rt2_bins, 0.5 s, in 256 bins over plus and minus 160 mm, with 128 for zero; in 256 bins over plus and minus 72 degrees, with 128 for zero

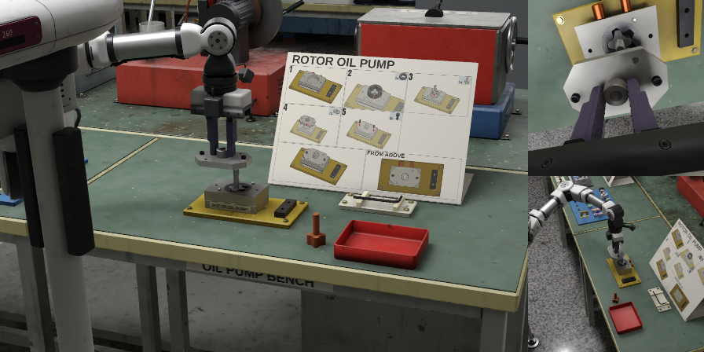R 697 -67 991, -1 0 -100, 10 -99 0, 26. Base. Camera -720 -910 1552, 83 44 -35, 46 -89 -2

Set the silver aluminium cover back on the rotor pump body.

0 149 122 117 128 128 128 255 128 128 128
